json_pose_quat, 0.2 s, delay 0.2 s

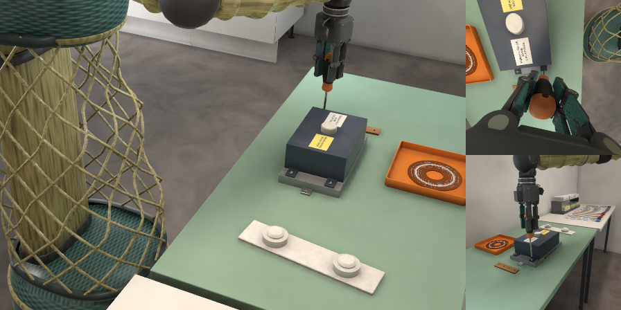R 738 96 1010, 0 1 -100, -91 41 0, 30. Camera 1088 -1362 1701, -32 78 -54, 92 40 3
{"arm": {"position": [0.738, 0.096, 1.010], "rotation": [0.004, -0.542, 0.840, 0.003], "gripper": 0.030}}

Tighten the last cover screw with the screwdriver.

{"arm": {"position": [0.739, 0.095, 1.007], "rotation": [0.002, -0.153, 0.988, 0.004], "gripper": 0.021}}
